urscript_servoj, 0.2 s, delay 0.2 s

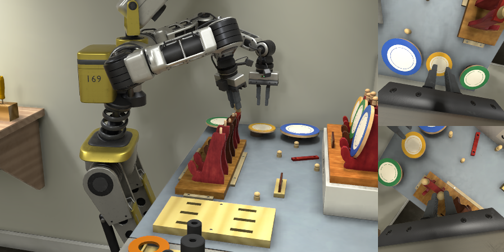R joints 111 0 -107 100 -88 62 61, 384 111 187, 24 19 -95, 62 -78 0, 17. L joints 109 47 -120 88 -76 75 114, 497 279 153, 0 0 -100, -98 21 0, 20. Torso joints 438. Base. Camera 296 -1525 640, -5 95 -31, 100 5 0
servoj([1.9354, 0.0021, -1.8611, 1.7366, -1.5279, 1.0760, 1.0710]) # right
rq_move(217) # right
servoj([1.9033, 0.8139, -2.0992, 1.5294, -1.3236, 1.3029, 1.9848]) # left
rq_move(209) # left
set_torso([0.438])
set_base([0.000, 0.000, 0.0000])

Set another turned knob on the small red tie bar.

servoj([1.9236, -0.0070, -1.8988, 1.7392, -1.5415, 1.0383, 1.0834]) # right
rq_move(255) # right
servoj([1.9045, 0.8135, -2.0986, 1.5291, -1.3227, 1.3046, 1.9848]) # left
set_torso([0.437])
set_base([0.000, 0.000, 0.0001])
